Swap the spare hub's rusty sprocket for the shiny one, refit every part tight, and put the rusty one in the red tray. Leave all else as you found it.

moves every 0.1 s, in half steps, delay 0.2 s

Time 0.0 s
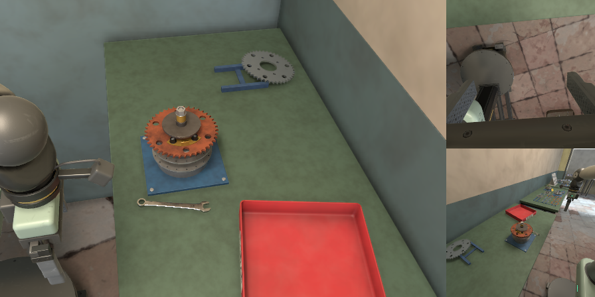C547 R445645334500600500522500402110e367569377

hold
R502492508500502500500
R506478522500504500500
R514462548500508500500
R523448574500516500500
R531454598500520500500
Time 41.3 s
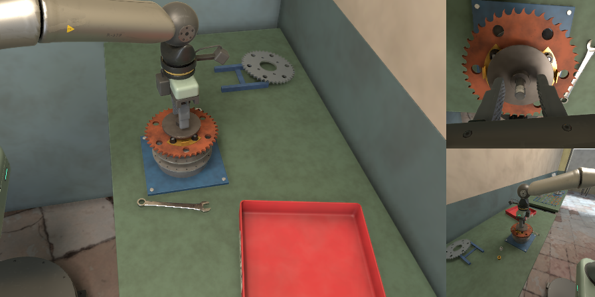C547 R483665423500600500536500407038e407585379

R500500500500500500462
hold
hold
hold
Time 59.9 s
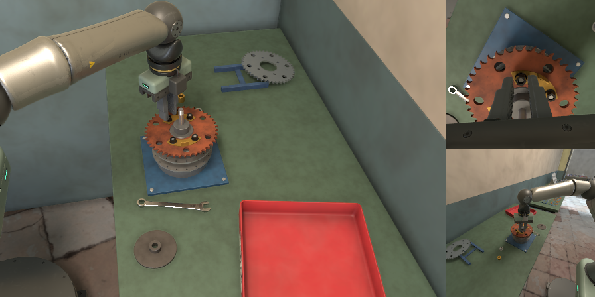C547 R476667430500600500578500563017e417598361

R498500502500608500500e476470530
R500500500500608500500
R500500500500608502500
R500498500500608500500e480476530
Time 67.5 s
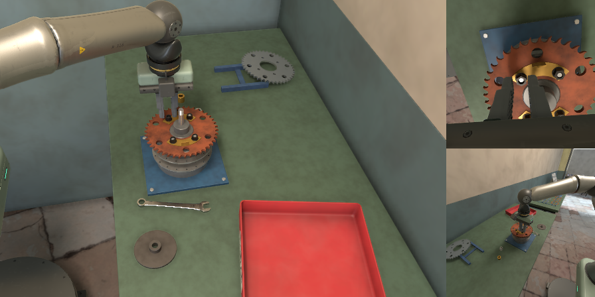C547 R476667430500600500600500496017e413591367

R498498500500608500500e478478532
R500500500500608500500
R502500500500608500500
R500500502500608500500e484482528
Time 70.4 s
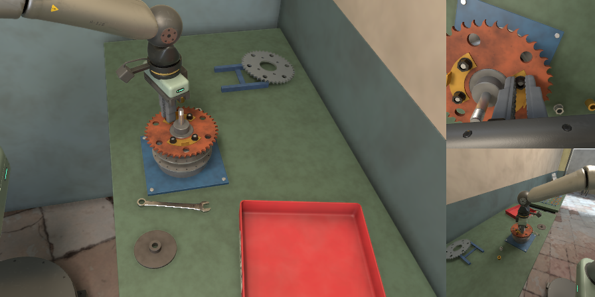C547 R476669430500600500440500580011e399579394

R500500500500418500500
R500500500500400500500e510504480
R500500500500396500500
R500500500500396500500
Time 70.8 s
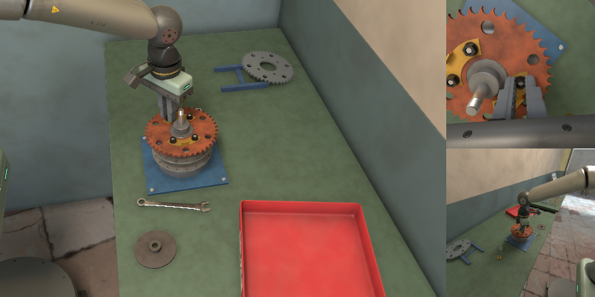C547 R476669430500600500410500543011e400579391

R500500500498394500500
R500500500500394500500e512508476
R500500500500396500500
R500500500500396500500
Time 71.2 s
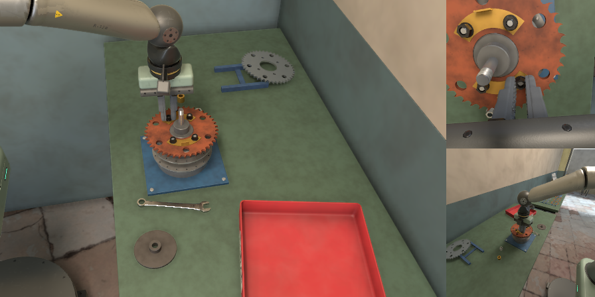C547 R476669430500600500406500465011e402581387

R500500500500394500500e512510474
R500500500500394500500
R500500500500396500500
R500500500500396500500e516512472
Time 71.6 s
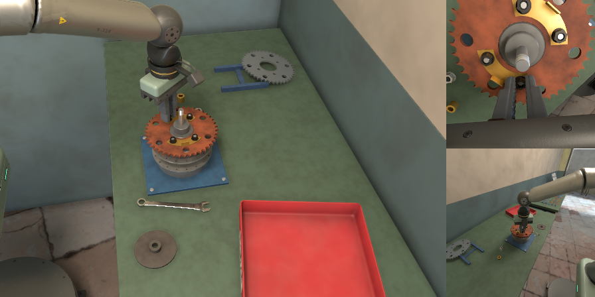C547 R476669430500600500460500408011e404583382

R500500500500394500500
R500500500500394500500
R500500500500396500500e518518468
R500500500500394500500
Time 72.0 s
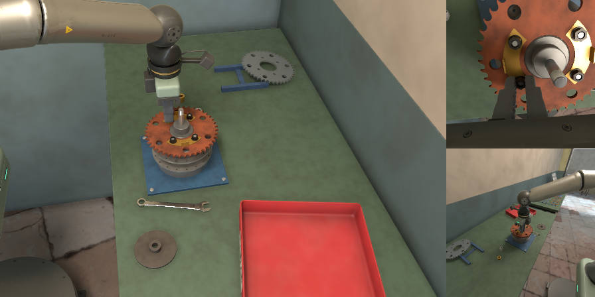C547 R476669430500600500538500407011e408585376

R500500500500394500500
R500500500500396500500e522526466
R500500500500396500500
R500500500500394500500
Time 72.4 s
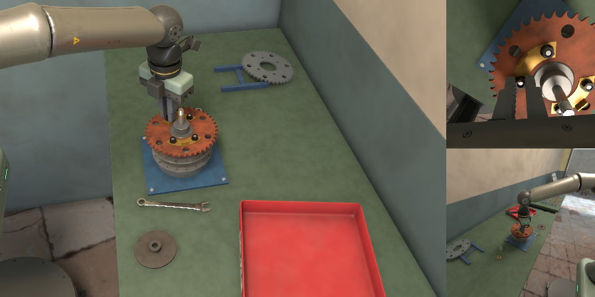C547 R476669430500600500593500462011e412591369

R500500500500394500500e524532470
R500500500500396500500
R500500500500396500500
R498500500500396500500e526538474
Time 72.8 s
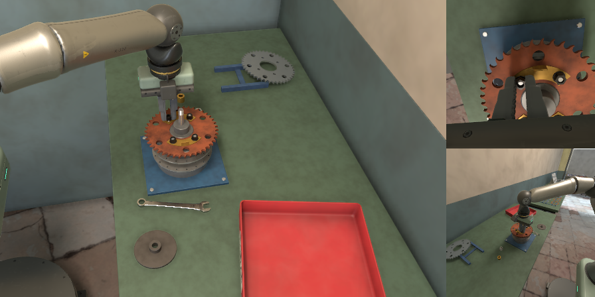C547 R476669430500600500592500540011e417597362

R500502500500394500500
R500502500500408500500
R500500500500436500500
R500498498500462500500
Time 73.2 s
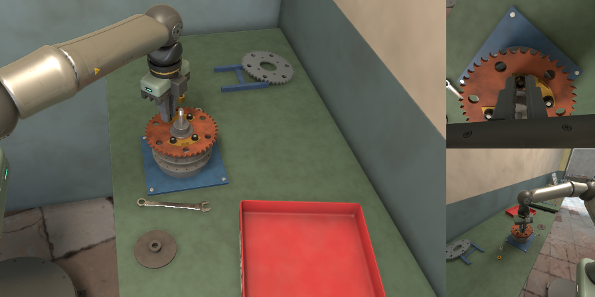C547 R476669430500600500536500593011e422605357

R500494500
R500494500
R500496500500500500500
hold
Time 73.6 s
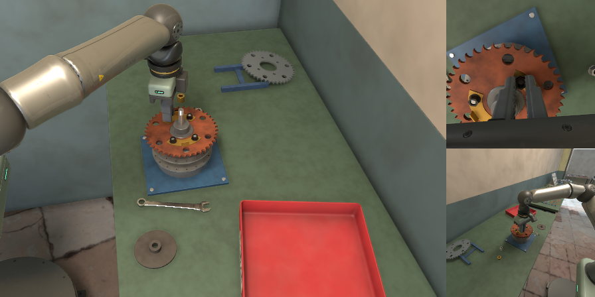C547 R476668430500600500513500599011e423606357

hold
hold
R500488500
R498476502500502500500e498496502
R494476506500514500500
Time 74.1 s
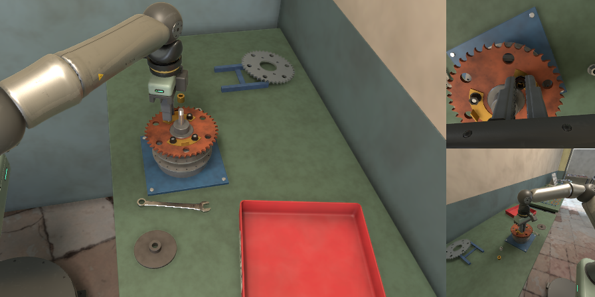C547 R476667430500600500513500599011e422605357

R492482510500530500500
R484488518500554500500
R476496524500576500500
R472500530500592500500e474462530
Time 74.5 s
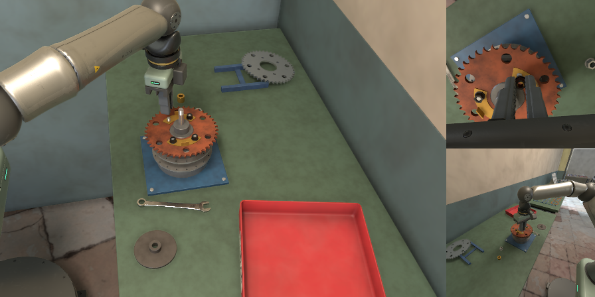C547 R474663432500600500529500596011e420601359

R470500532500600500500e472462536
R470500534500604500500e468458540
R468500534500606500500
R468504534502604500500
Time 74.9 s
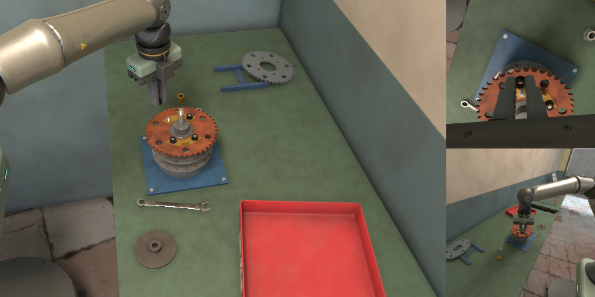C547 R468663438500600500584500554011e414592367

R468510532502604500500
R468530532500604502500e476476544
R470552534500604502500e488486544
R472572532500600500500e496492544
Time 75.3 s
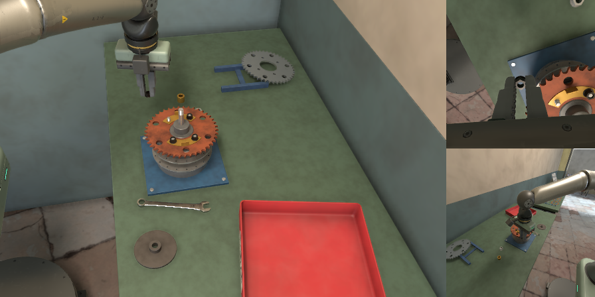C547 R461664446501600500597499477011e407584378

R472582530500592500500e504500542
R478586522500574500500e514508538
R484584516500552500500e522514530
R492570508500528498500e524516520
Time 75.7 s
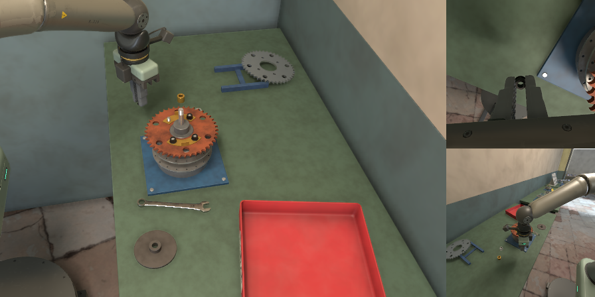C547 R455681452500600500558500419011e408585387

R498554504
R500532500502502500500
R500516500
hold
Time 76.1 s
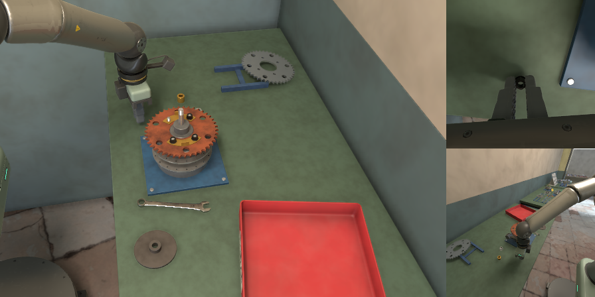C547 R454695454500600500543500410011e412588390

hold
hold
R500502500500500500510
hold
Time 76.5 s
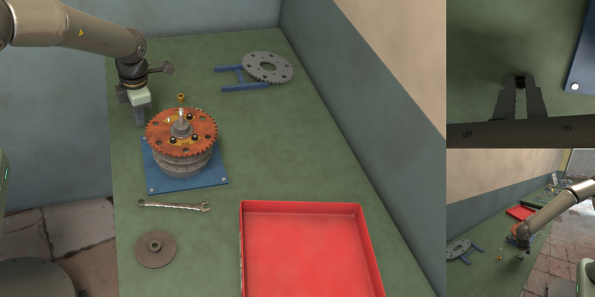C547 R454696454500600500542500409011e413588390

R500500500
hold
R500498500
R500488500
R500472500500502500500
R506450496500510500500
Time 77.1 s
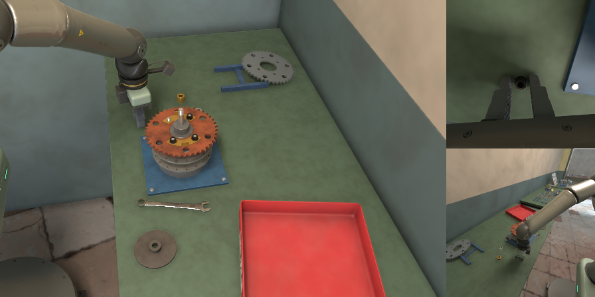C547 R454696454500600500542500409021e412588390

R512432492500524500500
R524420484500546500500
R534418480500566500496
R544418474500584500500e474484502
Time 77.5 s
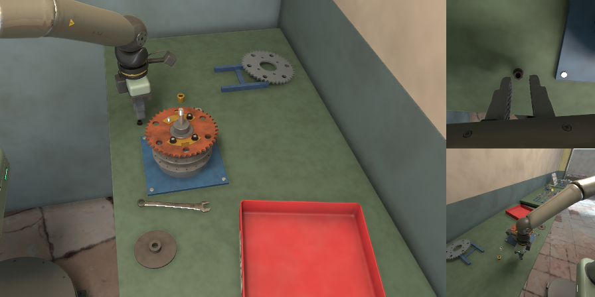C547 R455684453500600500530500405021e405582389

R550424469500596500500
R552444465500600502500
R552466467500600502500
R552484467500602500500
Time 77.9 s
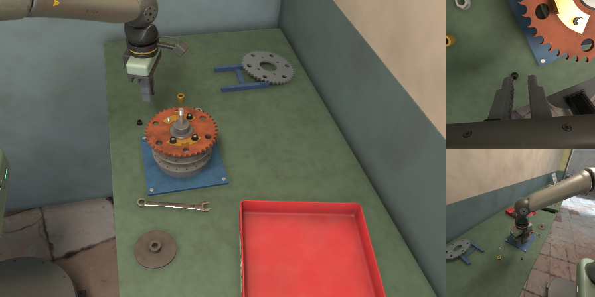C547 R465666447500600500465500406017e400580390

R552496467498602500500e518512508
R552500467498600500500e522514506
R552502467500598500500e522514508
R546500472500590498500e518512510
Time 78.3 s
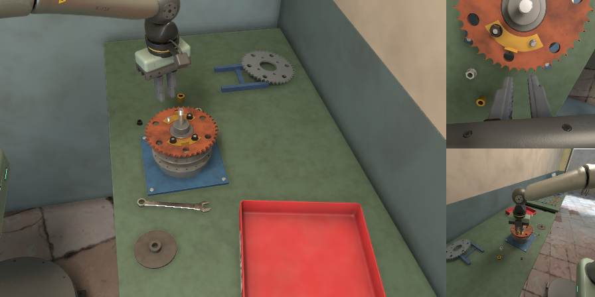C547 R477663440500600500410500457017e404582392

R540502476500578498500e516512508
R528504484500554500500
R516504490500532500500
R506502496500516500500
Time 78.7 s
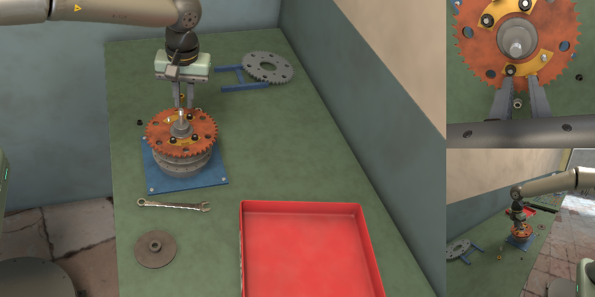C547 R486663434500600500402500519017e408585394

hold
R500500500
hold
hold
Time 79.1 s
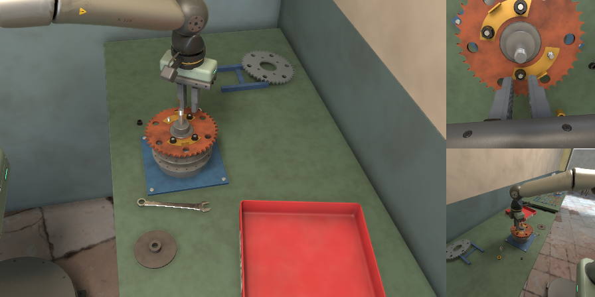C547 R487664433500600500404500529017e408585394

R500506500
R500512500
R500520500
R500524502
R500522500
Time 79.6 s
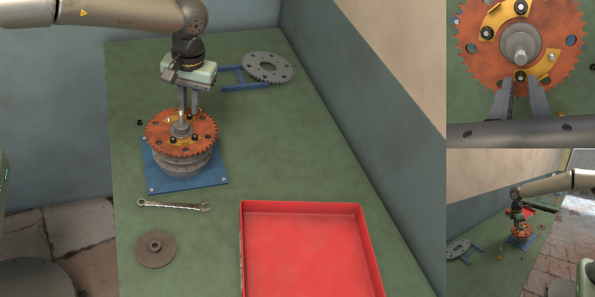C547 R487666433500600500404500529017e409585394

R500516500
hold
hold
R500498500500500500483
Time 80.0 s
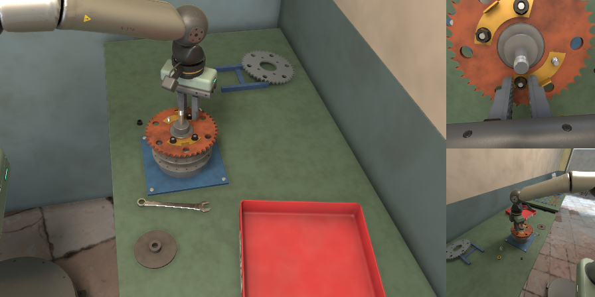C547 R488670433500600500404500529017e410586394

hold
hold
hold
R500500500500496500500
R500500500500476500500
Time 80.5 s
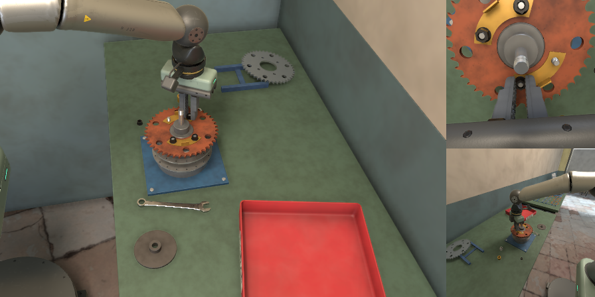C547 R488670433500600500404500529011e410586394

R500500500500448500500
R500500500500420500500
R500500500500400500500e510506476
R500500500500392500500
